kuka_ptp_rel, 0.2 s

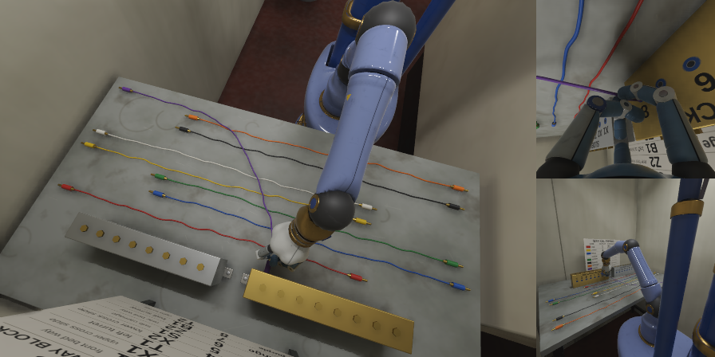R joints 3 31 2 80 -23 46 8, 678 -87 60, 39 -28 -88, 92 11 37, 10, tips 0 18 115, 8 -7 135, -6 -7 134. Torso joints 397. Base. Camera 705 -96 676, -34 -9 -94, -30 95 2

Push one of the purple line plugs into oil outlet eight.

PTP_REL {A1 -0.06, A2 -2.07, A3 -0.24, A4 3.32, A5 -0.22, A6 -1.23, A7 0.49}
GRIP(21.9)
SET_thumb({thumb_x 0.0, thumb_y -11.0, thumb_z 2.6})
SET_index({index_x 13.1, index_y 10.8, index_z -2.9})
SET_middle({middle_x -13.1, middle_y 11.8, middle_z -2.8})
